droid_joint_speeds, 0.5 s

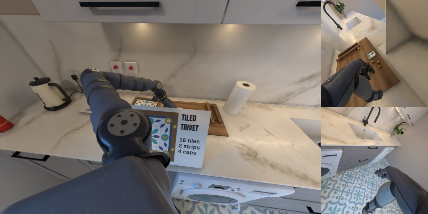R joints 13 62 27 121 68 -103 16, 425 -438 278, 0 0 -100, 100 0 0, 96, tips 15 -12 123, 21 106 124, 4 106 125, -13 107 122, -28 104 102. L joints 87 106 -110 103 120 -50 -53, 327 491 62, -16 -9 -98, -81 58 8, 36, tips 15 -12 124, 15 -81 126, 6 -44 74, -10 -40 66, -21 -39 60. Torso joints 826. Base. Head 66 43. Camera 84 76 602, 30 67 -68, 91 -41 0

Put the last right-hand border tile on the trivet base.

[0.00, 0.00, 0.00, 0.00, 0.00, 0.00, 0.00, 0.00, 0.000, 0.000, 0.000, 0.000, 0.000, 0.000, 0.000, 0.000, 0.000, 0.000, 0.000, 0.000, 0.000, 0.000, 0.000, -0.06, -0.62, -0.03, -0.25, 0.35, 0.19, 0.24, 0.63, 0.000, 0.000, 0.000, 0.000, 0.000, 0.000, 0.000, 0.000, 0.000, 0.000, 0.000, 0.000, 0.000, 0.000, 0.000, 0.000, 0.000, 0.000, 0.000, 0.00, 0.00]
